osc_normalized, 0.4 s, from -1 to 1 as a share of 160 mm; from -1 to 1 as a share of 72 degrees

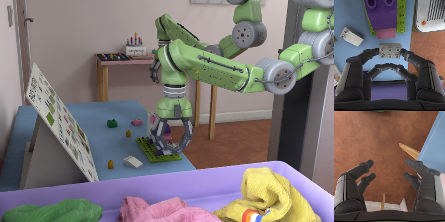R 261 -535 100, 0 0 -100, 99 17 0, 70, tips 18 -43 147, 18 44 147, -18 43 147, -18 -43 146. L 493 181 64, 0 0 -100, -99 15 0, 41, tips 19 29 146, 18 -27 146, -18 -5 140, -18 5 140. Base. Camera 849 1069 460, -34 -90 -29, -94 35 3

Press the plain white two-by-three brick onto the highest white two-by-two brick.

[0.000, 0.000, 0.000, 0.000, 0.000, 0.000, -0.11, 0.000, 0.000, 0.000, 0.000, 0.000, 0.000, 0.000, 0.000, 0.000, 0.000, 0.000, 0.000, 0.544, -0.089, 0.205, -0.001, 0.002, -0.159, 0.59, 0.000, 0.000, 0.000, 0.000, 0.000, 0.000, 0.000, 0.000, 0.000, 0.000, 0.000, 0.000, 0.000, 0.000, 0.000]
